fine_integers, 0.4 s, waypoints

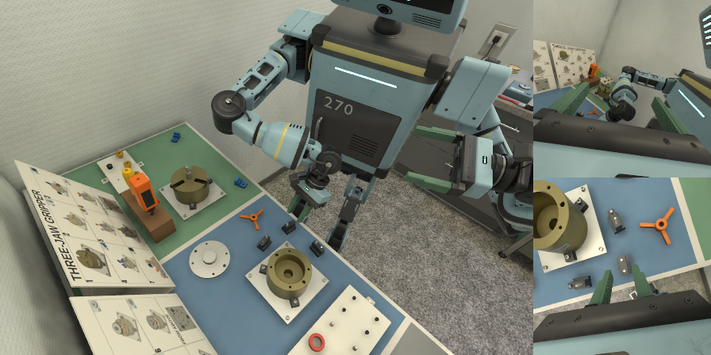R 366 -21 74, 40 -15 -90, -34 -94 0, 34. L 340 187 418, 16 -99 -7, -96 -17 23, 110. Base. Camera 854 134 771, -60 -33 -73, -53 84 5
36629,-2104,7367,29482,-5226,6641,3396,33959,18697,41845,14707,-9789,11209,11000,0,0,0

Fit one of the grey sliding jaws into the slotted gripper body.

37834,-2793,3593,29523,-5288,6765,3396,33948,18719,41868,14706,-9789,11210,11000,-6,-20,-1
